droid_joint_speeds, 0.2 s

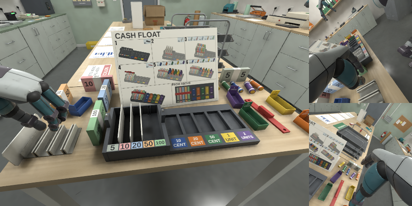R joints 47 110 22 107 105 -79 24, 594 -490 359, 0 0 -100, 100 0 0, 119, tips 21 -14 152, 30 130 154, 6 130 155. L joints 111 76 -54 128 121 -72 -38, 524 225 123, 7 -7 -99, -1 100 -7, 13, tips 21 -41 153, 30 -75 155, 6 -75 155. Torso joints 268. Base. Head -7 39. Camera 267 -10 368, 78 -9 -62, -12 -99 0

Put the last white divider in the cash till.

[0.00, 0.00, 0.00, 0.00, 0.00, 0.00, 0.00, 0.00, 0.000, 0.000, 0.000, 0.000, 0.000, 0.000, 0.000, 0.000, 0.000, -0.27, 0.45, 0.09, -0.27, 0.37, -0.26, -0.68, 0.89, 0.000, 0.000, 0.000, 0.000, 0.000, 0.000, 0.000, 0.000, 0.000, 0.000, 0.000, 0.000, 0.00, 0.00, 0.00]
